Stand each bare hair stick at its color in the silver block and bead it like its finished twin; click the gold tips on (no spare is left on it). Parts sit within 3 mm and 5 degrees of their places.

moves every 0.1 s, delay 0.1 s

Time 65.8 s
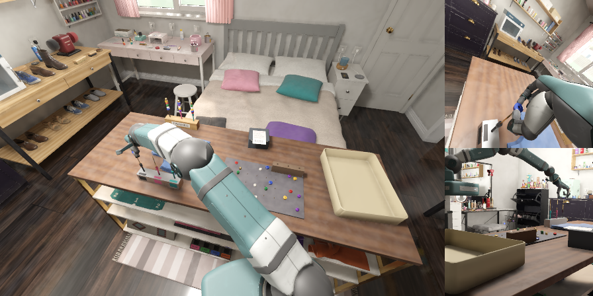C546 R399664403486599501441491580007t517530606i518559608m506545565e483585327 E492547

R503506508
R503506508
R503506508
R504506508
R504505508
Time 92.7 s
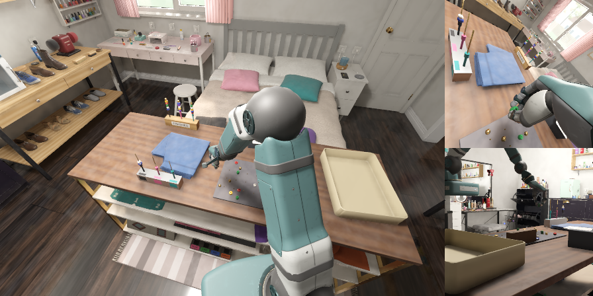C546 R487669392500600500465500594005t516534624i524555625m506554626e518549320 E492547

R452483509500491501500
R451484509500491501500
R451486510500492501500
R451489510500492501500
R451491511500492501500
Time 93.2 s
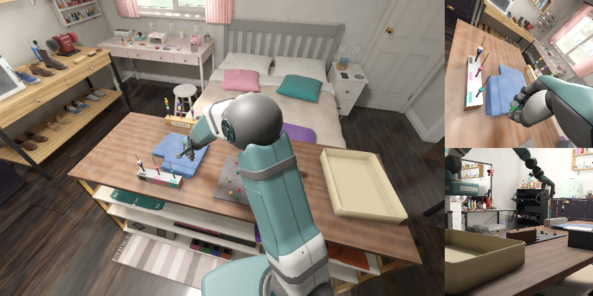C546 R459660395500600500451500587005t516534624i524555625m506554626e509552319 E492547

R451493511500493501500
R451495511500493501500t498513496m499493497
R451498512500493501500
R451500512500493501500
R450501512499494501500
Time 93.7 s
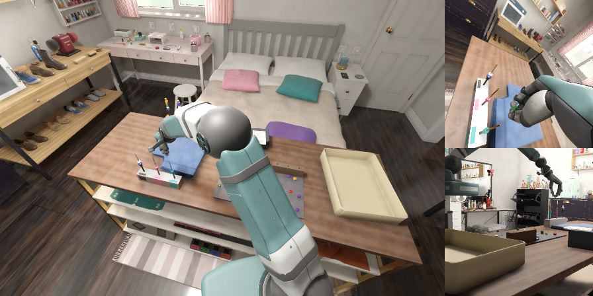C546 R431656399500600500440500580005t516535624i524555625m506555626e496563323 E492547

R451501512499494501500
R453501513500494501500
R457501513500495501500
R467501511500496502500
R478501511500497502500
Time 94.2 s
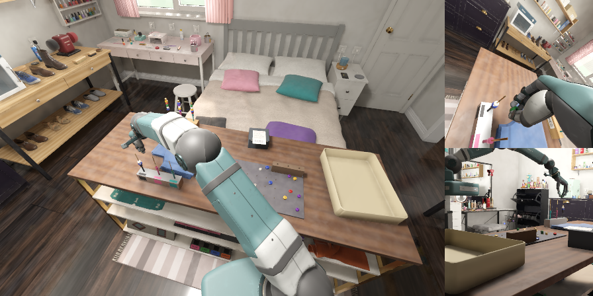C546 R407656401501600499433501574005t515535624i524555625m506555626e486579327 E492547

R487500509
R494501509
R499501509500499501500
hold
hold
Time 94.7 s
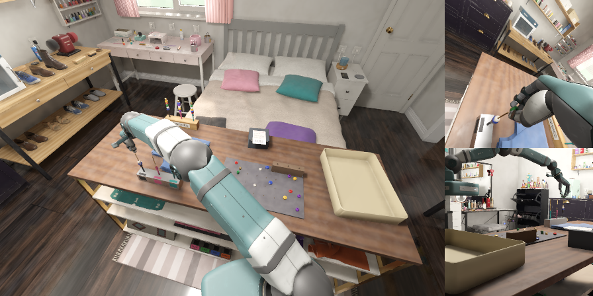C546 R399656402500600500431500572005t515535624i524555625m506555626e482586328 E492547

hold
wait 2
R502502507
R501504507499499500500
R501505507
R502506507
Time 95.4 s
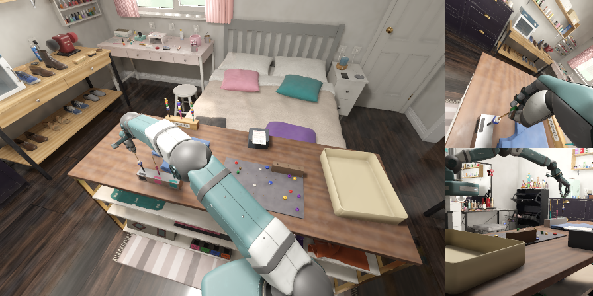C546 R399657402500600500431500572005t515535624i524555625m506555626e482587328 E492547

R502506507500499501500
R502507507
R502507508
R503507508499499500500t498512496m500492496
R503506508
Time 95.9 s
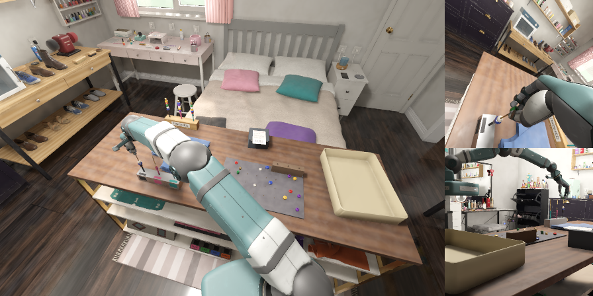C546 R398660402500600500430499572005t515535624i524555625m506555626e481588328 E492547

R503508508
R503509508
R503502508 B500500500
hold
hold
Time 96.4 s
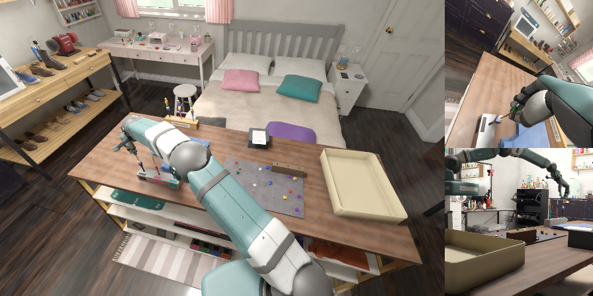C546 R399660402500600500430500571005t515534624i524554625m506554625e481588328 E492547

hold
hold
hold
R504497509
R504492509
R504492509
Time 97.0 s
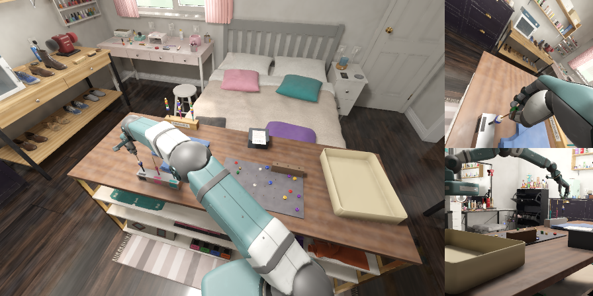C546 R399659402500600500430500572005t515534624i524554625m506554626e482587328 E492547

R504495509
R504498509499500501500
hold
hold
hold
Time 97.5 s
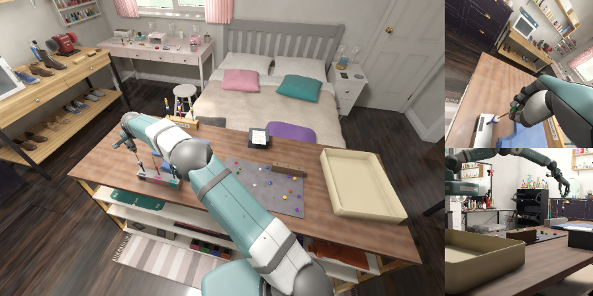C546 R399656402500600500431500572005t515534624i524554625m506554626e482586327 E492547

R502502508
R502504507
R502506507
R502506507
R503506507500499501500
R503506507
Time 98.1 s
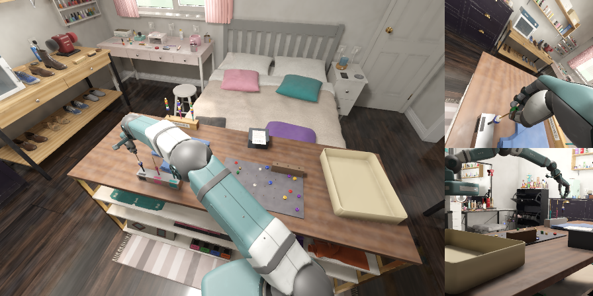C546 R399659402500600501430499572005t515534624i524554625m506554626e482586327 E492547

R503506508
R503506508499499500500
R503506508t500513496m500493497
R503506508
R503506508
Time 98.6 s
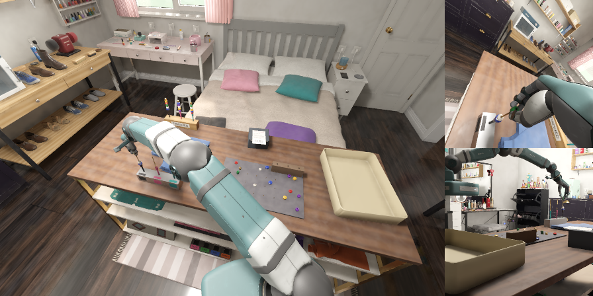C546 R399661401500600501430500572005t515534624i524554625m506554626e482587328 E492547

hold
hold
hold
R503512509
R503523510
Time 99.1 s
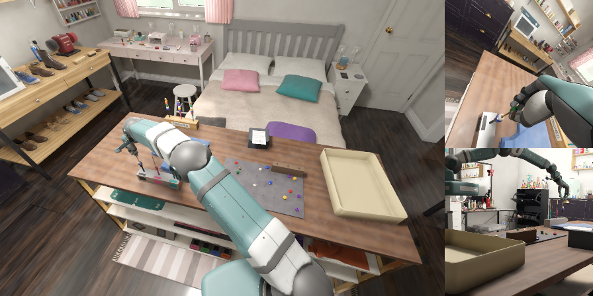C546 R399663402500600501430499572005t515534624i524554625m506555626e481588328 E492547

R502528510
R502524510
R503514509
hold
hold
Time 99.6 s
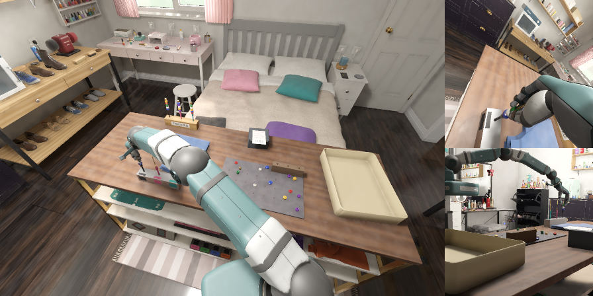C546 R399672402500600501430500572005t515534624i524554625m506555626e480593329 E492547

R502500508t501510497i499495498m500495497
R502498508t500503499i500498499m500498499
R503490508499500501500t500499500i500501500m500501500
R503482508t499497500i500503500m500503500
R503475507t500495500i500505500m500505500
R502472507t500485500i501518500m500519499
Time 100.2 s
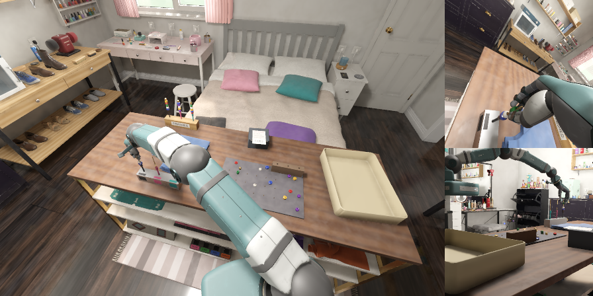C546 R399666402500600500431499572010t515532624i524556625m507557626e481589328 E492547

R502476508t500488500i500516500m500517499
R503483508t500493500i499511501m500511500
R503492508i499503500m500502500
Rt500501500
R503501509
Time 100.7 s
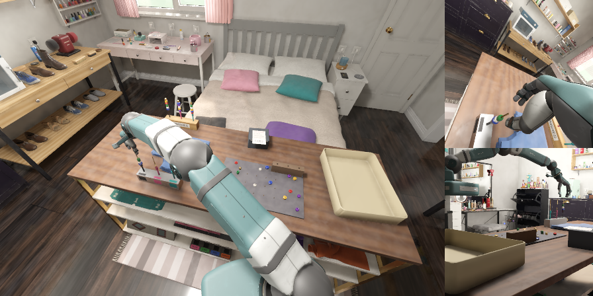C546 R399656402500600500431499572037t515520624i524572626m507573625e482586327 E492547

hold
hold
Rt500497501i499505502m499496498
Rt500487501i497516502m498483487
Rt500475500i495527500m499473469
